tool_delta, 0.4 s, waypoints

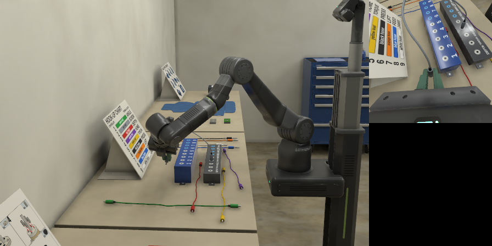R -85 571 1663, 9 77 64, 96 12 -27, 12. Base. Camera 1487, -1 25 97, 100 2 0

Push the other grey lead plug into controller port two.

R553533541477540503488 B500500500
